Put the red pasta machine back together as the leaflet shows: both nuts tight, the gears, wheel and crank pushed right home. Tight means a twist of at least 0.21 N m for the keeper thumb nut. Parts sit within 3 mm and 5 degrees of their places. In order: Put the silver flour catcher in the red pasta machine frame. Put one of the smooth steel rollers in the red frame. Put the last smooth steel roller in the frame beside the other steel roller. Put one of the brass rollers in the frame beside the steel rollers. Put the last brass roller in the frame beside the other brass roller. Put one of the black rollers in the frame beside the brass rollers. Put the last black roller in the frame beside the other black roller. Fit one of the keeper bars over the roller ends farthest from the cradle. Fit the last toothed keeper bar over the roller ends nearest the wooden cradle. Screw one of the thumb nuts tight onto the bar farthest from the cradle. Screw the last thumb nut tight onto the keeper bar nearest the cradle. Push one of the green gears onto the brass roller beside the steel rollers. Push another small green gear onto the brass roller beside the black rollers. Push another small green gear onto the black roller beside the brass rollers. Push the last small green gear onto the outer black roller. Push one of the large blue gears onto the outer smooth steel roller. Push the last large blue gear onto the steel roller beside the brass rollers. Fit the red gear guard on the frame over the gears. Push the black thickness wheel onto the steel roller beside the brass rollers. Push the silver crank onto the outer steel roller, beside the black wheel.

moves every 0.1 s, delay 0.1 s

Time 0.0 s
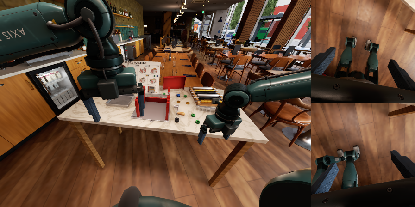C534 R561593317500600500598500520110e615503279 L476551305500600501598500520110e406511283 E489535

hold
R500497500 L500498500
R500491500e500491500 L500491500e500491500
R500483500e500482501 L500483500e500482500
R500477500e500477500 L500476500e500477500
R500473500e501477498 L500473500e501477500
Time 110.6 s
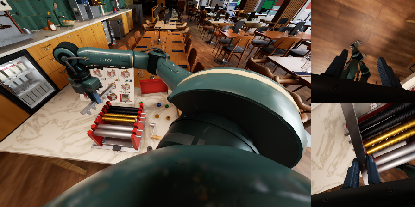C545 R429585333497600501596503473015e503546353 L394579177500600500466500594061e433541115 E445546

R495515476500487500500
R498514490500494500500
R500508498
R500502499
hold
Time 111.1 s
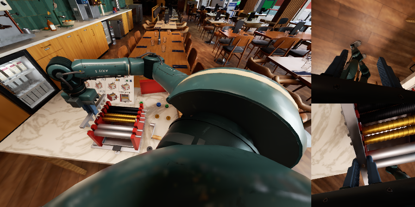C545 R428592324497600501600503491015e499549350 L394579177500600500466500594061e433541115 E445546

R500499500
hold
hold
hold
R500499501
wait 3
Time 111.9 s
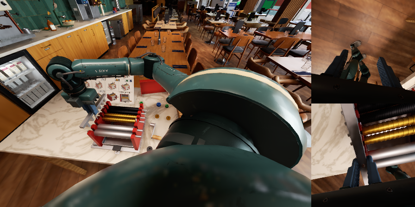C545 R428591324497600501600503490015e499549350 L394579177500600500466500594061e433541115 E445546

R500500499
R500501498500501500500
R500503498
R500504499500501500500
R500505500
R500505500
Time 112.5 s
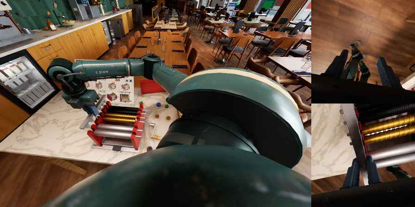C545 R428593324497600500599503489015e499550350 L394579177500600500466500594061e433541115 E445546

R500506500
R500506500
R500505500
R500505500
R501505500501500502500
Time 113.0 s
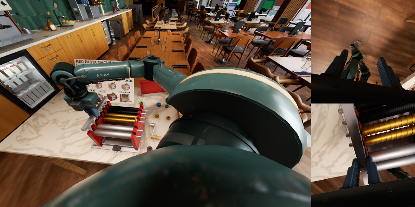C545 R427596324497600500599503489015e499551350 L394579177500600500466500594061e433541115 E445546

R501507500501500503500
R500500500500500500500
hold
hold
R500500500
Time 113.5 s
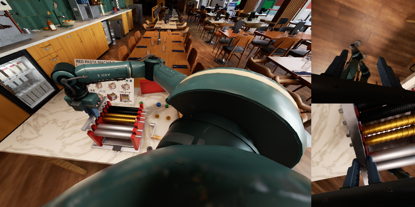C545 R427596324496600501599504489015e500551350 L394579177500600500466500594061e434541115 E445546

hold
hold
R500500500500500501500
R500501500
R500502500
R500503500
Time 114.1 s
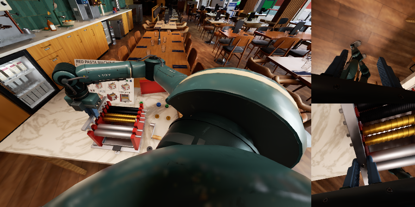C545 R427596324495600501599505489015e500552351 L394579177500600500466500594061e433541115 E445546

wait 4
R499503500
hold
R500503501
hold
hold
R501504501
R502503500
hold
R501504499
R500504499
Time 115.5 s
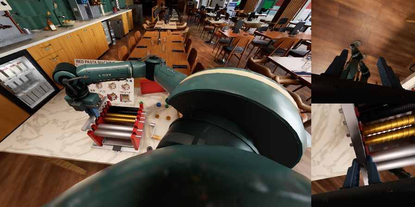C545 R427596324494600501599506489015e500552351 L394579177500600500466500594061e433541115 E445546

R500503499
R499503499
R498503498
R498503499
R498503501
hold
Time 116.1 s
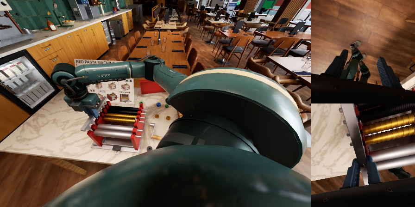C545 R427596324495600501599505489015e499552350 L394579177500600500466500594061e433541115 E445546

R499503502
R500503503
R500503504
R502503504
hold
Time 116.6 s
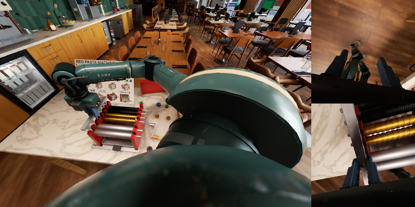C545 R427596324495600501599505489015e500552351 L394579177500600500466500594061e433541115 E445546

R503504501
R503504500
R504503500
R503504499
R501502498
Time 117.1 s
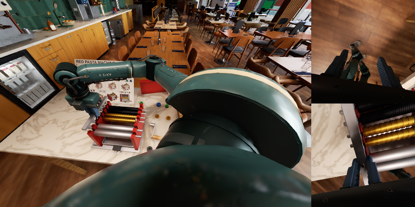C545 R427596325494600501599506489015e501552351 L394579177500600500466500594061e433541115 E445546

R500500499
R500501500
R500503500
R500503500
R500503500
